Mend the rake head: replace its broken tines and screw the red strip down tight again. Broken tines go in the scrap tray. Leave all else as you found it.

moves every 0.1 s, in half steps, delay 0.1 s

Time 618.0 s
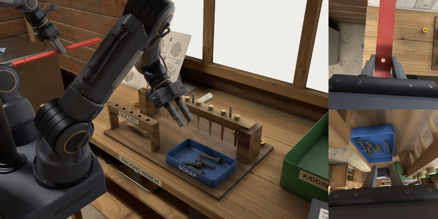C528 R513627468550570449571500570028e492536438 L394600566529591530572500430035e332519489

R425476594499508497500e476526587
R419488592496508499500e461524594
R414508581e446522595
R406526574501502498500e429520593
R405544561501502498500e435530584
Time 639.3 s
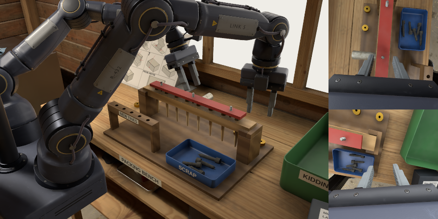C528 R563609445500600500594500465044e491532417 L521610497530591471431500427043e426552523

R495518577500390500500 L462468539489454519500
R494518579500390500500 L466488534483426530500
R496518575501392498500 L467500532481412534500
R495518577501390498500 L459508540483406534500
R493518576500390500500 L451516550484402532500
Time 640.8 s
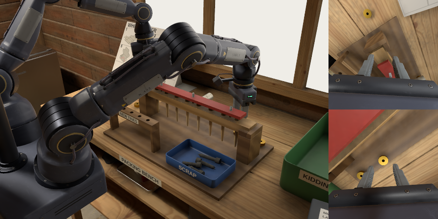C528 R562643490499600499477500597044e509557437 L484617538509599492596494528043e408533521

R498508499 L463522537501400515500
L467524532503396514500
L470524529507398511500
L467542532506430507500
L462568539503470503500
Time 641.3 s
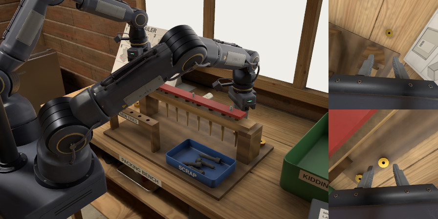C528 R562646489499600500477500597044e510559438 L473626549500600500531500595043e411532515

L465586536
L473592526
L485578512
L493552502
L498526499
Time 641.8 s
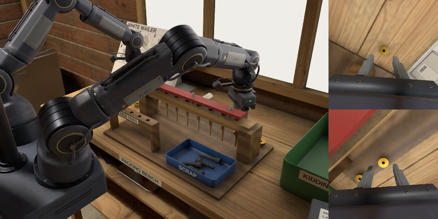C528 R562646490499600500477500597044e510559438 L468646555499600500528501596043e415539521

L497508501
hold
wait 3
R496498500
hold
R496496500
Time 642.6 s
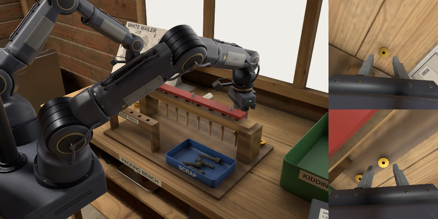C528 R562646490499600500477500597044e510559438 L468649555500600500528500596043e417540521

hold
hold
R496510499 L496510499
R496522499 L496522500
R496536499 L496536500
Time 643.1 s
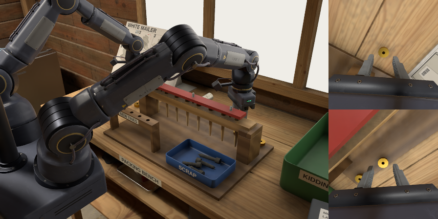C528 R561646490500600500477500597044e510559438 L468649555500600500528500596043e417540522

R496542499 L496542500
R498534499501500498500 L496534500
R498524499 L496524499
R497510501 L496512499
hold
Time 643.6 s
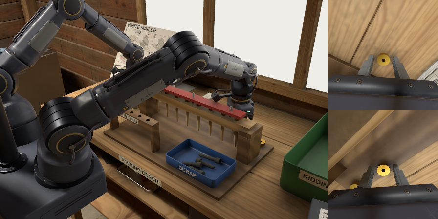C528 R561656490500600500477500597044e512563439 L467659555500600500528500596043e420545524

hold
R498498499500500500474 L498498499500500500474
hold
hold
hold
hold
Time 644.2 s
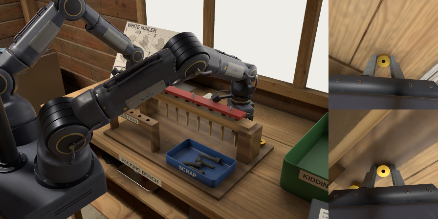C528 R561656490500600500477500597028e512563439 L467659555499600500528500596027e421546524

hold
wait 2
R496480500 L497480501
R496460499 L498458499
R495426496 L499424497e471466491
R491402490 L502400494
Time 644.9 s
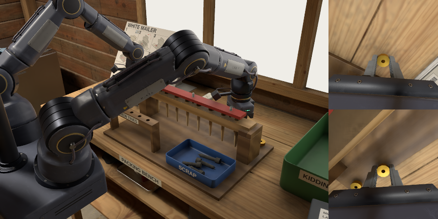C528 R561652490500600500477500597027e511561438 L467655555499600500528500596027e419543523

R485382482 L517386478
R479382471 L531392456500498500500
R473388458500502500500 L549406437
R468396450500504500500 L559420428
R464402442500506500500 L563424421
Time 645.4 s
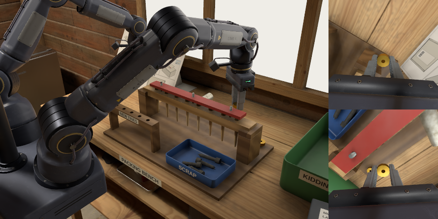C528 R557623483500600500477500597027e503545429 L474628546500600500527500596027e413533514

R462418441 L561426422
R469440452499504502500 L560426424501498498500
R481464470 L553434432
R490484488 L539452453
R494494498 L524470469
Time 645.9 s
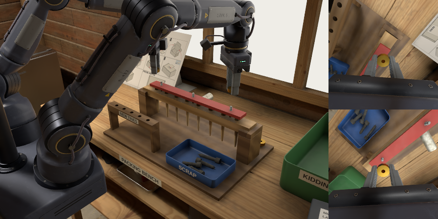C528 R549604470500600500481500598027e492532418 L492608526500600501527499596027e418533502

L509486486
hold
hold
hold
R498514499 L496516500
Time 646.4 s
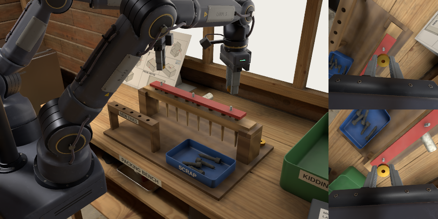C528 R549604470500600500481500598027e492532417 L495604522500600500527500596027e420534500

R498534499 L496534500
R498548499 L496548500
R498550499 L497550503
R497540501 L495540502
R497524501 L496524500
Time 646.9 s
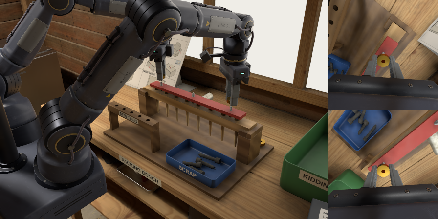C528 R549615470500600500481500598027e494534418 L495615522500600500527500596027e422536501

R496510499 L496508499
hold
hold
hold
R498500499 L497504501
R498506499 L497508501
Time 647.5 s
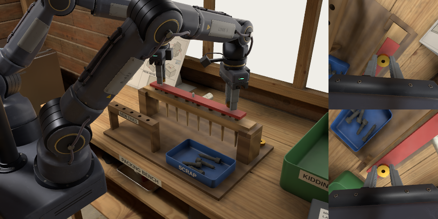C528 R549617470500600500481500598027e495535418 L495617522500600500527500596027e422536501

R497508501 L498508499
R497504501499508497500 L496504499500508500500
R498500499499550497500 L496502499500550500500
R498500499500594500500 L496500499500594500500
R498500499500614500500 L496500499498614499500
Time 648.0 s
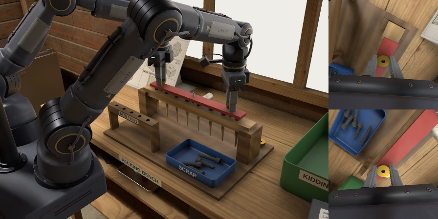C528 R549619470500600500507500600027e495535419 L495618522500600500550500587027e422537502

R498500499500618500500 L496500499498618499500
R498500499500618500500 L496500499499618497500
R498500499501618498500 L496500499499618497500
R498500499501618498500 L496500499500618500500e492510538
R498500499500616500500 L496500499498616499500
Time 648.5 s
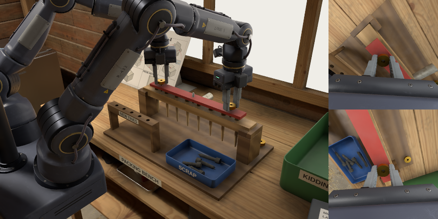C528 R549619470500600500592500539027e492532423 L495618522500600500600500494027e420538510

R498500499500620500500 L496500499498620499500
R498500499500618500500 L496500500498618499500
R496500499501616498500 L496500500498614499500
R496500499501616498500 L496500500498616499500
R496500499500616500500 L496500500498618499500
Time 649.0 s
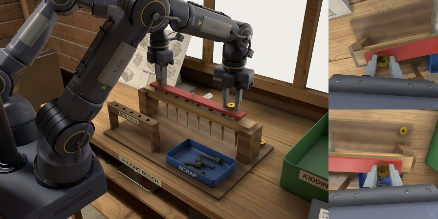C528 R549619470501600500575500433027e489531429 L495619522500600500538500408027e419540518

R498500499502618501500 L496500500498618499500
R496500499503618499500 L496500500498616499500
R496500499501618498500 L496500500498618499500
R498500499500616500500 L496500500498616499500
R498500499502618501500 L496500500500618500500
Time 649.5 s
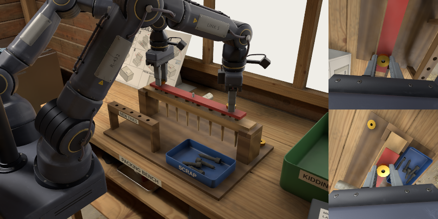C528 R549619470501600500474500404027e485530434 L495619522500600500434499425027e418544525

R498500499501618498500 L496500500500618500500
R498500499501616498500 L497500501498616499500
R498500499503616499500 L497500501500616500500e501524526
R498500499501620498500 L497500501500620500500
R498500499501618498500 L497500501498618499500
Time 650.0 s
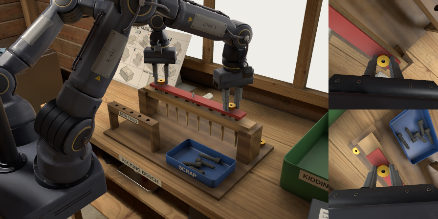C528 R549619470500600500402500482027e482530441 L495619522499600500404499527027e418548530

R498502499503616499512 L497500501500616500512
R498502499501616498500 L497500501500616500500
R498502499500610500500 L496500500498610499500
R498500499500570500500 L496500500500570500500
R497498501501518498500 L497500497501518498500
